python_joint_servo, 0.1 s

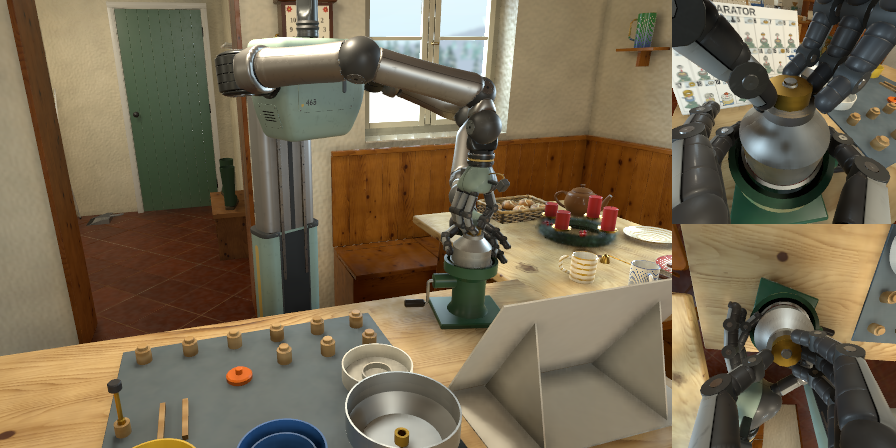R joints 98 -16 -119 51 -72 24 -98, 591 85 235, 0 -4 -100, -23 -97 4, 29, tips 0 -21 143, 23 17 145, 0 26 147, -23 16 144. L joints 55 51 -104 101 20 -5 153, 589 85 172, 65 -68 -33, -72 -69 2, 84, tips 0 52 145, 23 -78 145, 0 -49 147, -23 -78 145. Torso joints 924. Base. Camera 1230 -857 607, -74 60 -31, 63 77 -2
right.servo_j([1.702, -0.277, -2.075, 0.883, -1.251, 0.413, -1.714])
right.gripper.move(0.029)
right.move_thumb(0.000, -0.021, 0.143)
right.move_index(0.023, 0.017, 0.145)
right.move_middle(0.000, 0.026, 0.147)
right.move_ring(-0.023, 0.016, 0.144)
left.servo_j([0.962, 0.898, -1.819, 1.761, 0.348, -0.096, 2.668])
left.gripper.move(0.084)
left.move_thumb(0.000, 0.052, 0.145)
left.move_index(0.023, -0.078, 0.145)
left.move_middle(0.000, -0.049, 0.147)
left.move_ring(-0.023, -0.078, 0.145)
torso.move(0.924)
base.move(0.000, 0.000, 0.000)

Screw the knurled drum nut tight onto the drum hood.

right.servo_j([1.661, -0.269, -2.019, 0.851, -1.292, 0.350, -1.314])
right.gripper.move(0.014)
right.move_thumb(0.000, -0.001, 0.136)
right.move_index(0.023, 0.009, 0.143)
right.move_middle(0.000, 0.007, 0.142)
right.move_ring(-0.023, 0.011, 0.143)
left.servo_j([0.949, 0.891, -1.822, 1.745, 0.361, -0.088, 2.666])
left.gripper.move(0.069)
left.move_thumb(0.000, 0.029, 0.144)
left.move_middle(0.000, -0.012, 0.141)
torso.move(0.931)
